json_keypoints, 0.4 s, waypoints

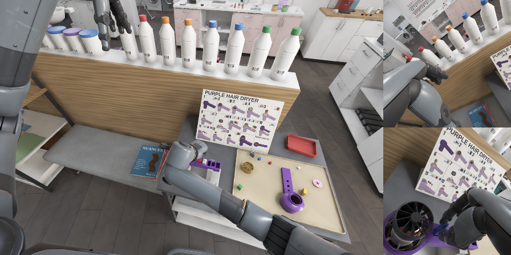R 507 29 1002, 7 -1 -100, 85 -52 6, 0, tips 16 34 123, 24 57 125, 6 45 63, -14 43 56. L 562 251 1471, 0 0 -100, -100 0 0, 96, tips 17 13 122, 29 -106 123, 6 -107 125, -18 -107 121. Base. Camera 128 8 1624, 66 7 -75, 10 -99 0
{"right": {"points": [499.1, 29.9, 1121.5, 498.6, 34.4, 1001.2, 515.8, 24.0, 1002.4], "thumb": [16.4, 34.4, 123.4], "index": [24.4, 56.8, 125.1], "middle": [5.6, 45.3, 63.0], "ring": [-13.6, 42.8, 56.3]}, "left": {"points": [561.7, 250.8, 1590.7, 503.6, 250.8, 1470.7, 619.6, 250.8, 1470.7], "thumb": [16.8, 12.6, 122.0], "index": [29.1, -106.0, 123.5], "middle": [5.6, -106.9, 124.6], "ring": [-18.0, -107.0, 121.0]}, "base": [0.0, 0.0, 0.000]}

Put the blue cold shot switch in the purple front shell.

{"right": {"points": [498.5, 30.2, 1105.8, 497.9, 34.9, 985.5, 515.4, 24.2, 986.7], "thumb": [17.4, 36.4, 122.5], "index": [24.4, 54.8, 124.1], "middle": [5.6, 45.3, 62.9], "ring": [-13.5, 42.8, 56.2]}, "left": {"points": [561.9, 250.7, 1590.9, 503.8, 250.7, 1471.0, 619.8, 250.7, 1470.9]}, "base": [0.0, -0.1, 0.000]}
